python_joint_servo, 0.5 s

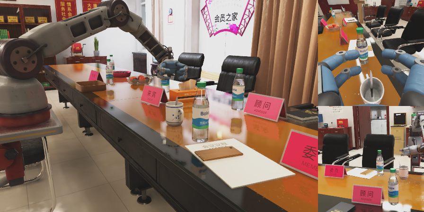R joints -19 63 64 -53 109 -132, 884 9 228, -32 -91 -25, -95 33 0, 40, tips 18 -28 131, 18 28 131, -18 28 131, -18 -28 131. Torso joints 405. Camera 275 -944 373, 47 85 -24, 87 -49 -1
arm.servo_j([-0.338, 1.093, 1.120, -0.933, 1.909, -2.304])
arm.gripper.move(0.040)
arm.move_thumb(0.018, -0.028, 0.131)
arm.move_index(0.018, 0.028, 0.131)
arm.move_middle(-0.018, 0.028, 0.131)
arm.move_ring(-0.018, -0.028, 0.131)
torso.move(0.405)

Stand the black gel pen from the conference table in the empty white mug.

arm.servo_j([-0.339, 1.093, 1.112, -0.936, 1.916, -2.309])
arm.gripper.move(0.041)
arm.move_thumb(0.018, -0.029, 0.131)
arm.move_index(0.018, 0.029, 0.131)
arm.move_middle(-0.018, 0.029, 0.131)
